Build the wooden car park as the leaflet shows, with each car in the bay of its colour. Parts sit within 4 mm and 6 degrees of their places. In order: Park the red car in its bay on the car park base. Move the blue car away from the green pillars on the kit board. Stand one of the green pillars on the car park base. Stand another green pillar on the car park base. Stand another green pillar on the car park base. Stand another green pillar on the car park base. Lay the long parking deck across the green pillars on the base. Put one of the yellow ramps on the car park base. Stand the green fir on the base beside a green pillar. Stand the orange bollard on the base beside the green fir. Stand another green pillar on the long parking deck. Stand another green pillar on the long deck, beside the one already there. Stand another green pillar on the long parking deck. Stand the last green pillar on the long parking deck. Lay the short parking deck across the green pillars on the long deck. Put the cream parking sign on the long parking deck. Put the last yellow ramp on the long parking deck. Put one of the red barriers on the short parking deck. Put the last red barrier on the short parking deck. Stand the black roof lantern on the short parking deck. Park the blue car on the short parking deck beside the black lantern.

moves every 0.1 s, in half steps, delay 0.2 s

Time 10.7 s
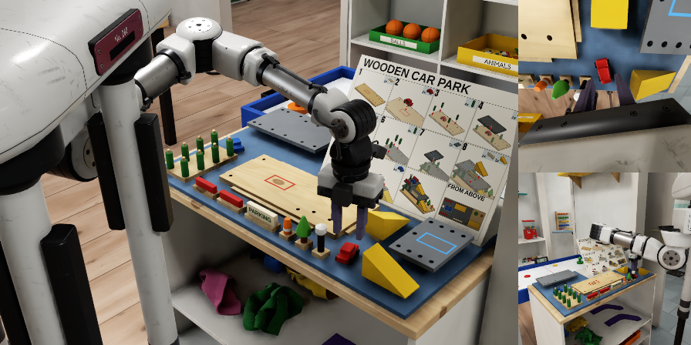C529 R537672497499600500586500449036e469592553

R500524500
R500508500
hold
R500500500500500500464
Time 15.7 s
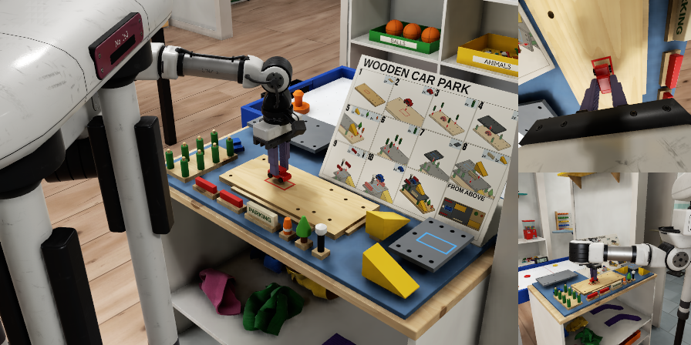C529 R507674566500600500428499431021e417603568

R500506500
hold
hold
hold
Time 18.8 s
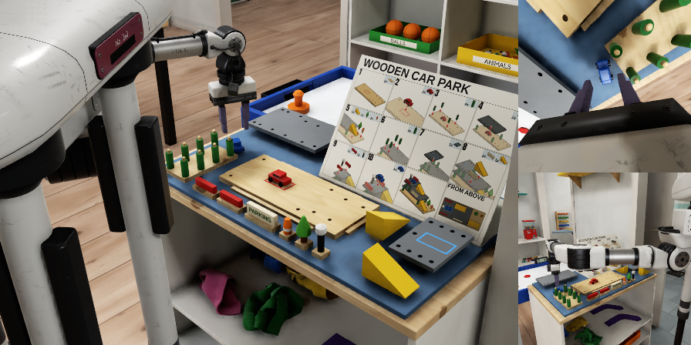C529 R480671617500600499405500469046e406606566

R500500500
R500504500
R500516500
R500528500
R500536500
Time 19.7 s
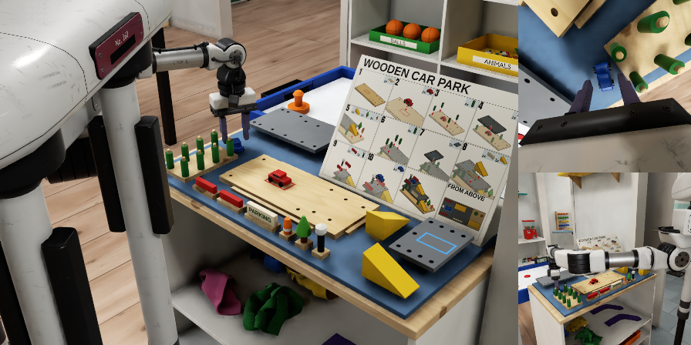C529 R480679618500600500405500469046e406610567

R500500500500500500460
R500500500500500500460
R500500500500500500460
R500500500500500500460
R500500500500500500473
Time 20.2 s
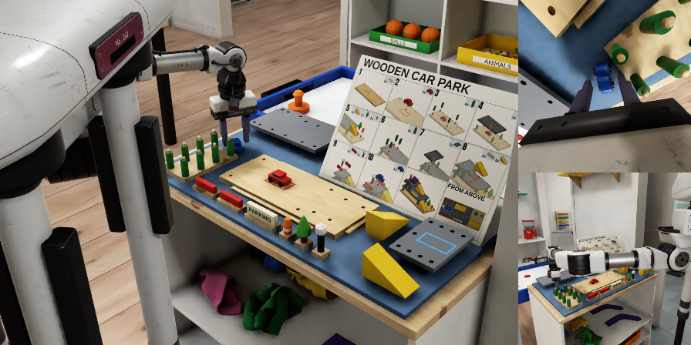C529 R480680618500600500405500469042e406611566

hold
R500498500
R500490500500496500500
R500482500500490500500e502484502
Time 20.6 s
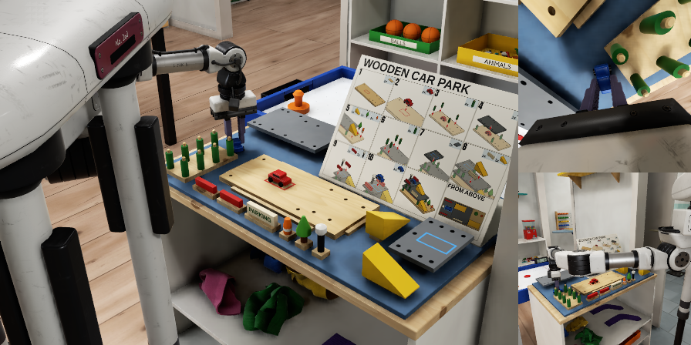C529 R480680618500600500405500469021e406611566

R500474500500480500500
R502472500500470500500
R506474499500464500500
R514476500500462500500
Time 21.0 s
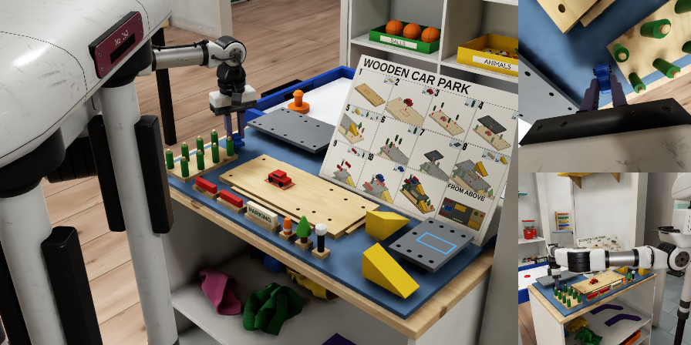C529 R480676618500600500409500459021e406608567

R524484501500462500500
R530492500500462500500
R532498498500462500500e531492504
R530500498500462500500e531492504
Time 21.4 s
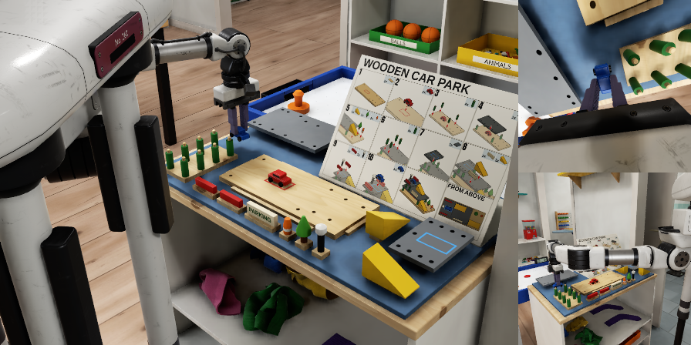C529 R483672618500600500424500436021e408607567

R528504499500466500500e527500503
R524512501500470500500e522506501
R520524500500480500500
R514532498
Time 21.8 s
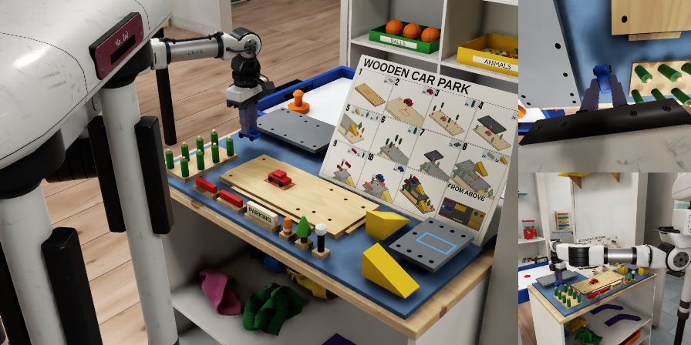C529 R489672618500600500443500418021e414606568

R508522501
hold
R500500500
hold
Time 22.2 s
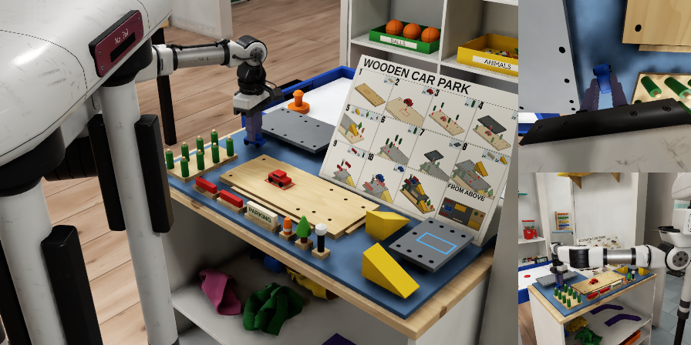C529 R492677618499600500448500415021e418609568

hold
R500504500
R500508500
R500512498
R500514498
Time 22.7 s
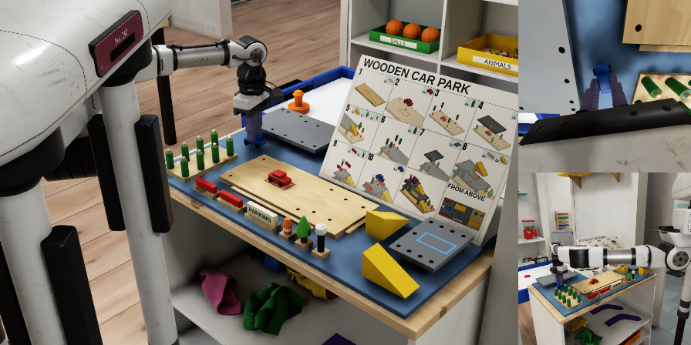C529 R492677618500600500448500415021e418609568

R500510500
hold
hold
R500500500500500500525
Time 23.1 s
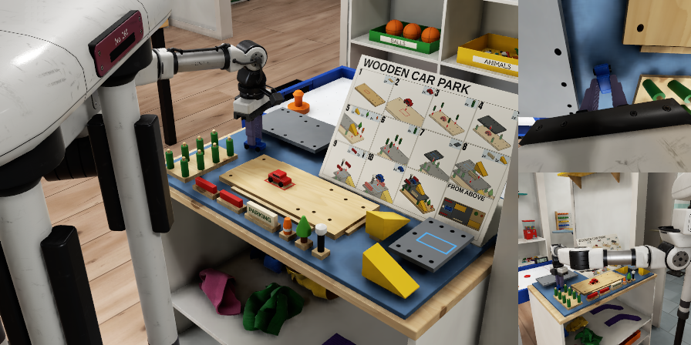C529 R492680618499600500448500415021e418610568

hold
hold
hold
hold
hold
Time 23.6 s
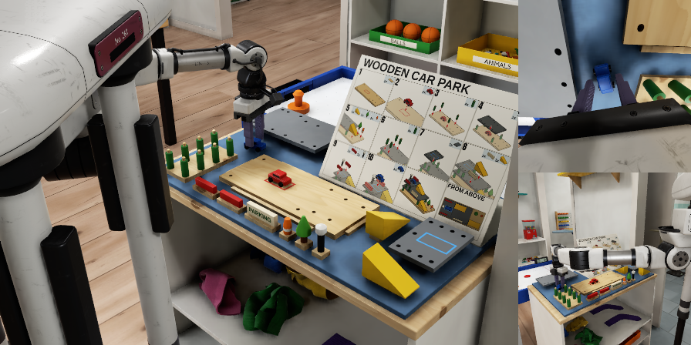C529 R492680618499600500448500415046e418610568

hold
R500492500500498500500
R500480500500496500488
R496464497500486500500
R491450491500474500500
R480450482500466500500e467464496
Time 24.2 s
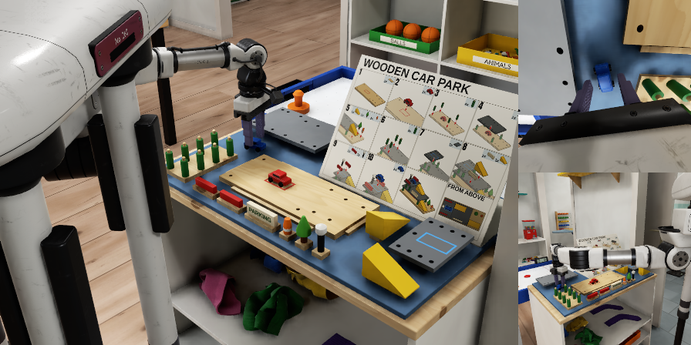C529 R492678618499600500449500414046e418610568

R466460472498464500500
R455470465498464500500
R455470461500464498500
R457476463500466500500
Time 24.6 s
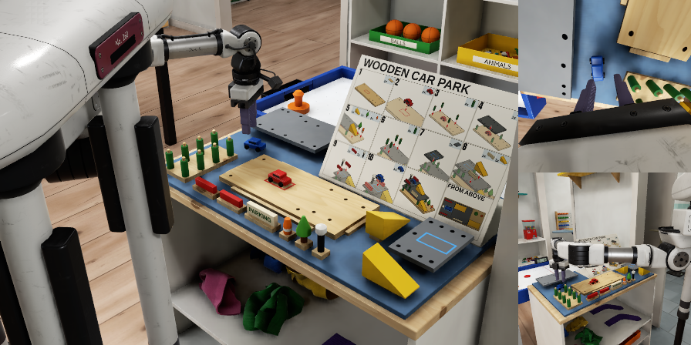C529 R488669614499600500469500405034e411604567

R460484469498470500500e452484488
R471502477498480500500e467488490
R482520486e479504494
R493522493
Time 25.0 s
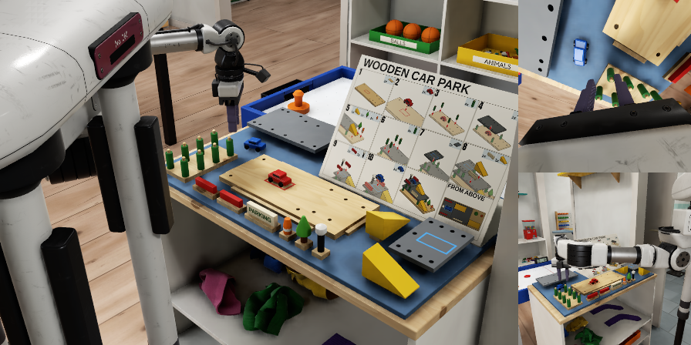C529 R479664606500600500493500400034e399600565

hold
R500504500500500500500
hold
hold
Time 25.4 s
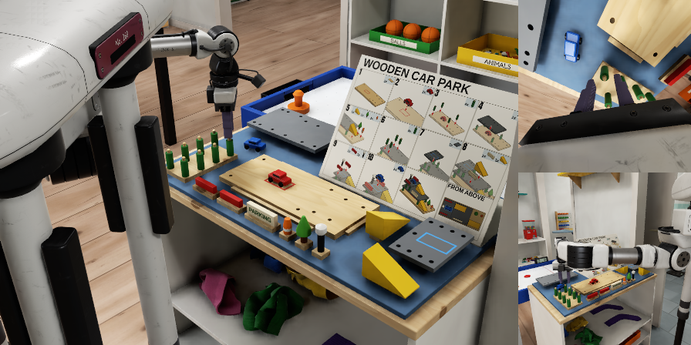C529 R477667605500600499497499400034e396601564

R500506500
R500516500
R500532500
R500544500
